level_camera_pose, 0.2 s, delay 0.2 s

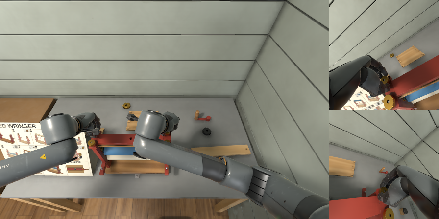R 6 567 352, 0 100 0, 57 0 82, 15, tips 18 30 123, 25 60 124, 6 63 125, -14 43 56. L -287 563 344, 0 100 0, 11 0 -99, 23, tips 17 -31 123, 26 -69 125, 6 -72 125, -13 -40 66. Base. Head 0 50. Camera 850, 0 77 64, 100 0 0
R502642338500600500557500582015t500500500i500500500m500500500r500500500 L428641336500600500511500401023t500500500i500500500m500500500r500500500 B500500500 E500500

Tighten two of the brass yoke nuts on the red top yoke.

R502642338501600500557500582000t502525491i500493498m500482491r500499500 L428641336500600500510500401000t503479493i499512497m500510497r500500498
